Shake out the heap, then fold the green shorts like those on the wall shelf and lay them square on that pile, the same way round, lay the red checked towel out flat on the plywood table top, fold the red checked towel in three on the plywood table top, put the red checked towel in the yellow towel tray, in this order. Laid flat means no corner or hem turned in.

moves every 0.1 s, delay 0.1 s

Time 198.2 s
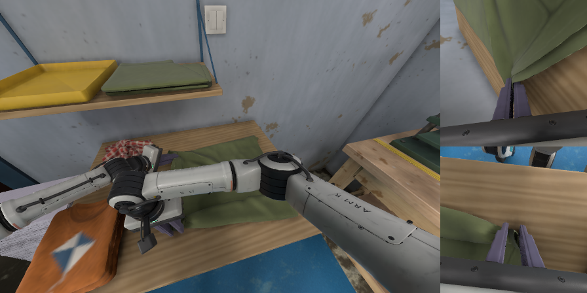C544 R464632286513599504404514475022e530565293 L447627364535557574468582452003e382570253 E494543

hold
hold
hold
hold
hold
hold
L500500500
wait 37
R497498499499499501500
R494495497499499503504
R490492496499500506500
R488489495498500509509
R488484494497499512500
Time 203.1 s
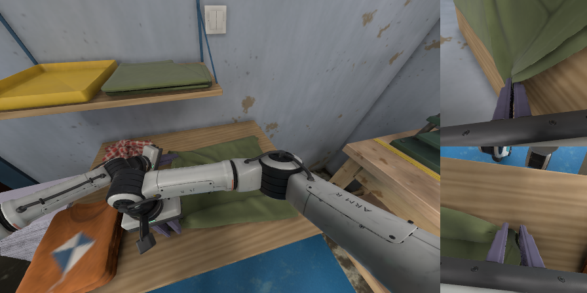C544 R462630285509600503404509475022e531565294 L447628363535557574468582452003e382570253 E494543

R489480494496498512507
R494475496497495511500
R502473498499492509503
R512476501500490505500
R521480505501488502500
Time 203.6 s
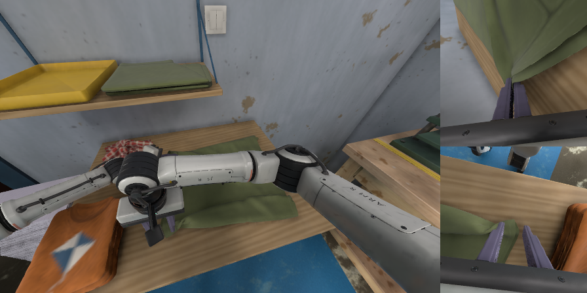C544 R458619283488599498406488468038e539564297 L447628363535557574468582452003e382570253 E494543

R528483509502487500500
R533487510503486500504
R535489510503486500500
R535489511503486500500
R535490511503486499500
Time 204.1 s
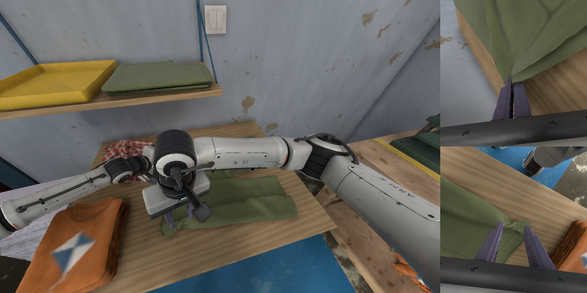C544 R474610287486599499417488445042e555559302 L447628363535557574468582452003e382570253 E494543

R535492511503487499504
R536494511503488499500
R537496510503488499500
R537499510502488499500
R537501510501488499503
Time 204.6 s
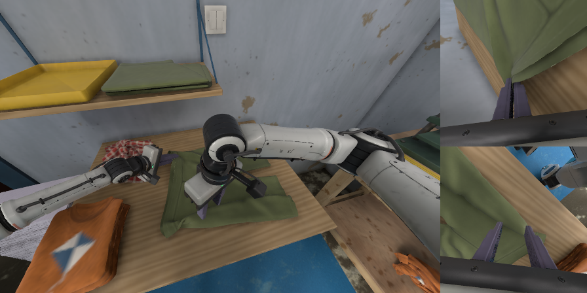C544 R493606293486599502434492426046e575556301 L447628363535557574468582452003e382570253 E494543

R538502509501489499500
R539502509502489499500
R538502510502489499500
R538502510501489499503
R538502509501488499500
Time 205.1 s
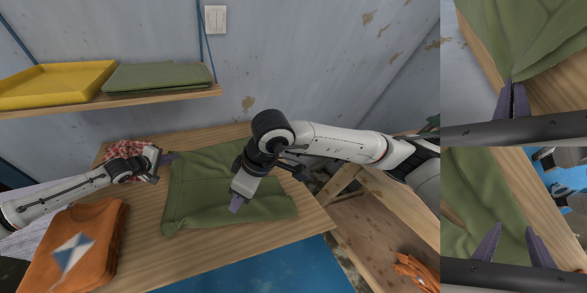C544 R514606299487599502451496413049e597555294 L447628363535557574468582452003e382570253 E494543

R538502509502488499500
R538502510502489499500
R539502510502489500503
R539502510502488500500
R538501509502488499500
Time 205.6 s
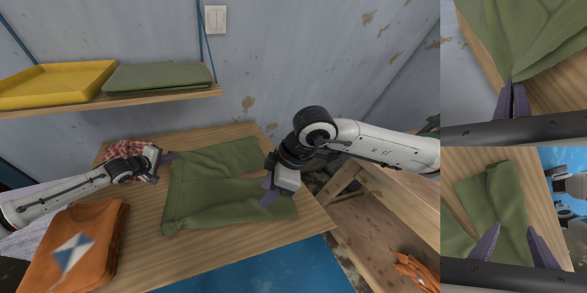C544 R535607304486599503472499404055e615552280 L447628363535557574468582452003e382570253 E494543

R538501510502489499500
R538502510502489499503
R537502509502489499500
R535502509502489499500
R532501508502489499500
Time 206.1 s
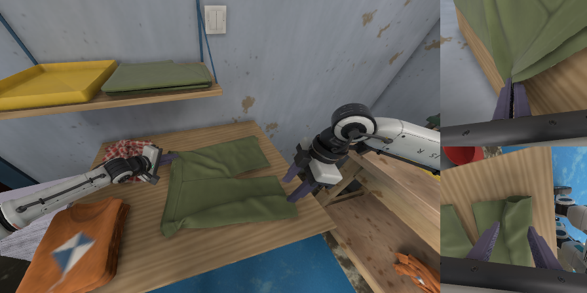C544 R556608310486599504493503400058e627548266 L447628363535557574468582452003e382570253 E494543

R528501507501491499500
R521501505501494499500
R515501504501496500500
R509500503
R503500501
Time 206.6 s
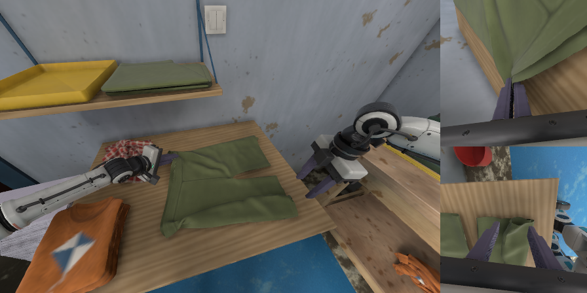C544 R569609313486599504508505400058e632546257 L447628363535557574468582452003e382570253 E494543

hold
hold
R496502500500500499500
R492504501500499499500
R489506502499497498500
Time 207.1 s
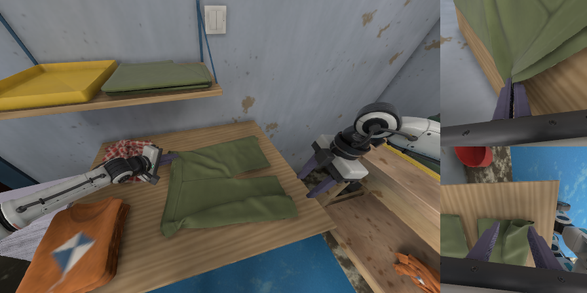C544 R569609314487599504508505400058e631546258 L447628364535557574468582452003e382570253 E494543

R486508502499496497495
R483509503499496496500
R481511503499496496492
R480511503499495496500
R479512503500495496500
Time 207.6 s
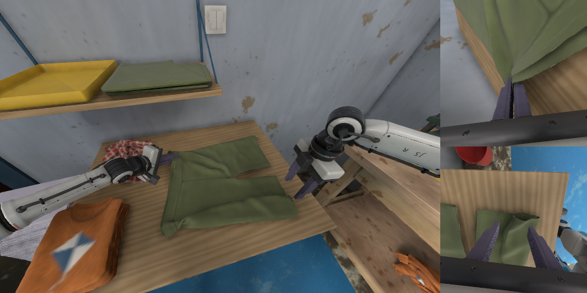C544 R560614315493600501516502401053e626550268 L447628363535557574468582452003e382570253 E494543

R479512503500495496497e482507522
R479513503499495496495e482506521
R481514502499496497500
R482516501500498498500
R484518500500499499500
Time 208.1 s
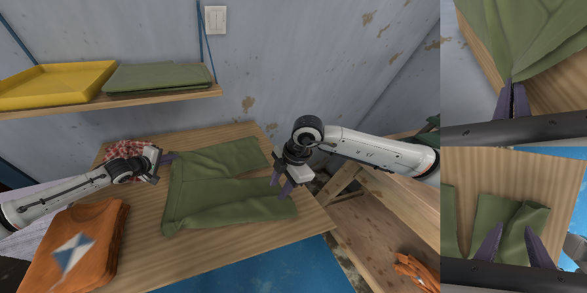C544 R549622316500600500525500403045e616555279 L447628363535557574468582452003e382570253 E494543

R486518499
R490517500
R493516500
R496513499
R498509500
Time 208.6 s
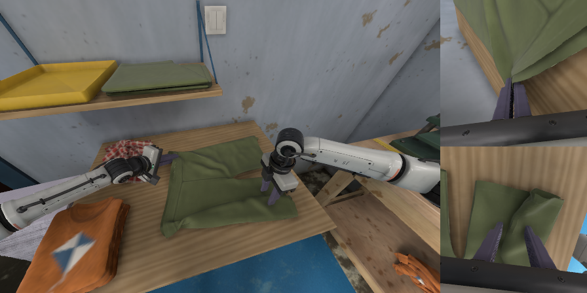C544 R543631316501600499525499403045e610560283 L447628363535557574468582452003e382571253 E494543

R499505500
R500502500500500500497
R500500500500500500509
hold
hold
hold
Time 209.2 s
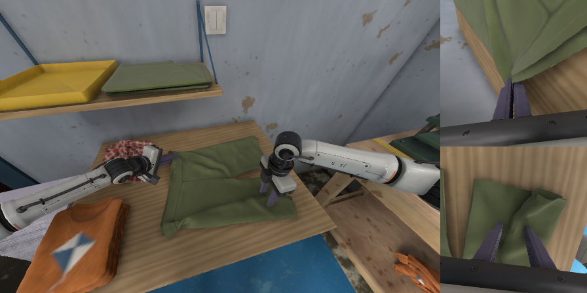C544 R543633316501600499525499403042e610561283 L447628364535557574468582452003e382570253 E494543

hold
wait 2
R500500500501500500490
hold
R500501500500500500500
hold
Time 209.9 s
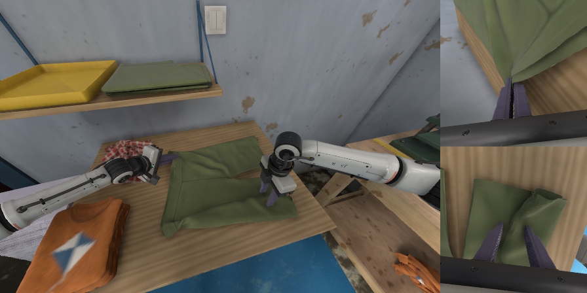C544 R543633316501600500525500403044e610561283 L447628364535557574468582452003e382570253 E494543

R500500500
R500500500500500500497
hold
hold
R500500500500500500490
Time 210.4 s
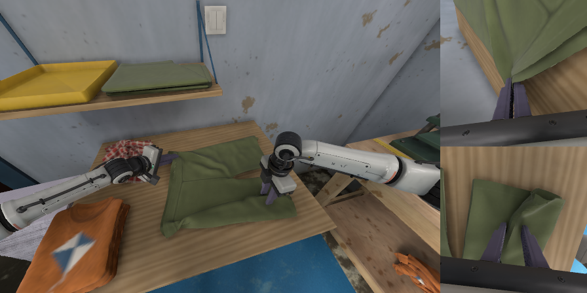C544 R543633316501600500525500403031e610561283 L447628364535557574468582452003e382570253 E494543

hold
hold
hold
R500500500500500500490
hold
R500500500500500500497
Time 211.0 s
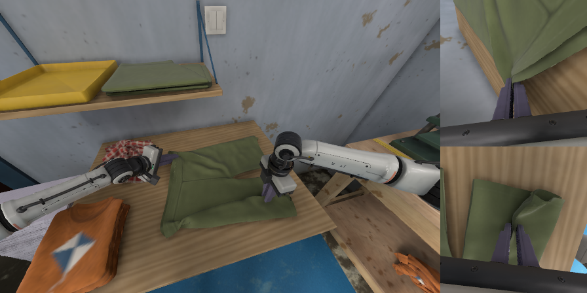C544 R543633316501600500525500403012e610561283 L447628363535557574468582452003e382570253 E494543

hold
R500501500500500500495
hold
hold
hold
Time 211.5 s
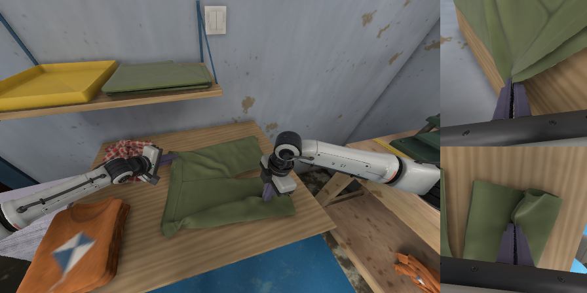C543 R543633316501600500525500403003e610561283 L447628364535557574468582452003e382570253 E494543

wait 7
R500500499
R501497497499500500500
R501494495498500500500
R502492493497500500500
R502490492497500500500
